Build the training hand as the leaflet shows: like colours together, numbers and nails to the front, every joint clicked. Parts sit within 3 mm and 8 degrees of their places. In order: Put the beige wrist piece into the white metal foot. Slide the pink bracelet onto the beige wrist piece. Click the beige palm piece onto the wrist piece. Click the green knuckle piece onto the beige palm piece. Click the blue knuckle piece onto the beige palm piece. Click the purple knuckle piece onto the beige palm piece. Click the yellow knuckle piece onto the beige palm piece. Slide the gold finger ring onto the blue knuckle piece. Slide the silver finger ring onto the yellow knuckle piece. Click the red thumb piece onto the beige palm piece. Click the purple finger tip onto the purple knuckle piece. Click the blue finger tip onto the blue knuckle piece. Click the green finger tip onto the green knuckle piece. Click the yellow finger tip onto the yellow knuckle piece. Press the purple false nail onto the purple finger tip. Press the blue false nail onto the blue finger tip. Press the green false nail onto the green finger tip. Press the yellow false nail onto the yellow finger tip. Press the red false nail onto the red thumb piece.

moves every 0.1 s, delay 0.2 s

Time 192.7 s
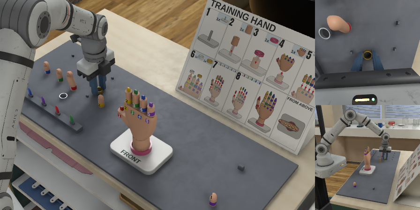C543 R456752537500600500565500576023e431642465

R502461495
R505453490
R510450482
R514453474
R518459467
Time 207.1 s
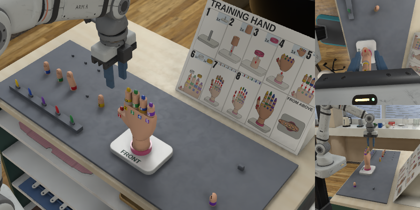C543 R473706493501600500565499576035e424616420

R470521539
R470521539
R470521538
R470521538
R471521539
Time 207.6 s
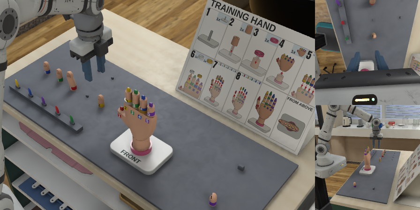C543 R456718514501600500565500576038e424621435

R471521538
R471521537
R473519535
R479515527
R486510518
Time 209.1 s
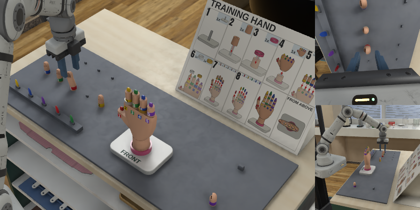C543 R436741542501600500565499576038e420637462

R500518500
R500509499
hold
hold
R500499500500500500462
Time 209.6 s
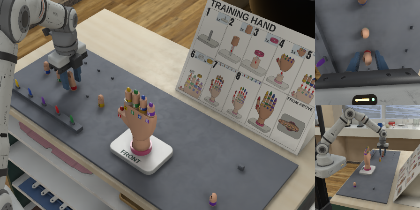C543 R436749542501600500565499576038e421640465

hold
hold
hold
hold
hold
hold
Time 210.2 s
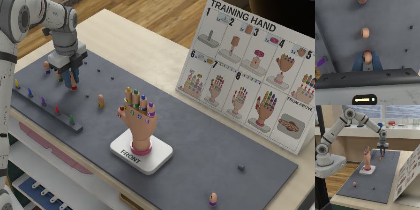C543 R436749542501600500565499576020e421640465

hold
R500491500
R500481500
R502471497
R506467491
R515469479
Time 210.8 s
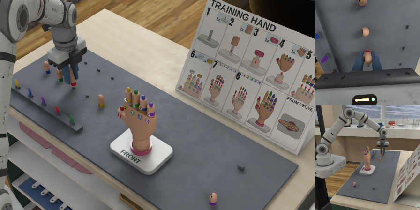C543 R436742541501600500565499576019e420637462

R523473468
R528477463
R529479461
R528479461
R528479461
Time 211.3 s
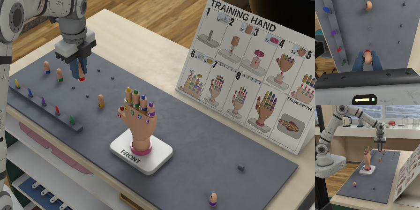C543 R446729527501600501565499576019e423628450

R529479461
R529480461
R529480461
R529480461
R529484461
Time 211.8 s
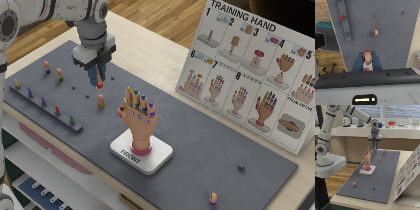C543 R462718506501600501565499576019e425620433

R527489463
R521494471
R514498480
R508500490
hold
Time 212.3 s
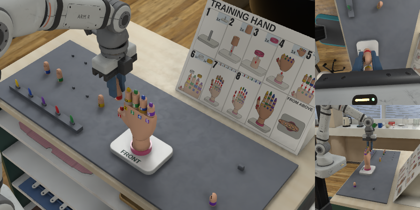C543 R475712488500600500565499576019e424616420

hold
hold
R500507500
R500514500500501500500
R500515500
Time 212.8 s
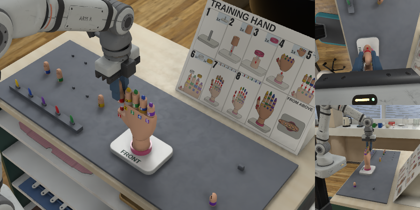C543 R476712486501600500565499576019e425616419

R500512500
R499510500
R500510500
R500511500
R500510500
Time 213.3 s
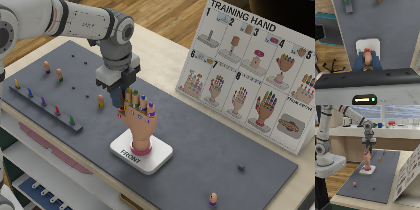C543 R476720486501600500565500576019e427617422

hold
R500510500
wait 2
R500503500
R500498500
R500497500
hold
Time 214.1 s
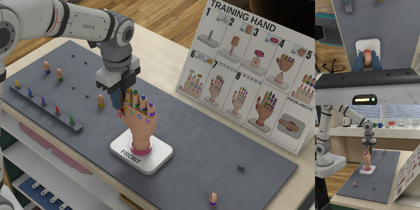C543 R476720486501600500565500576019e427617422

hold
R500497500500500500514
hold
hold
hold
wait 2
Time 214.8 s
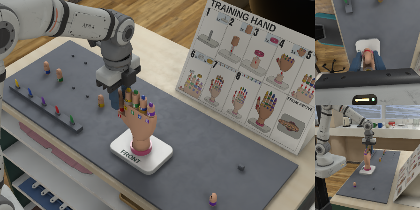C543 R476719486501600500565499576033e427617422

hold
hold
R500490500
R500479500500501500500
R500468500500504500500
R501463499500509500500
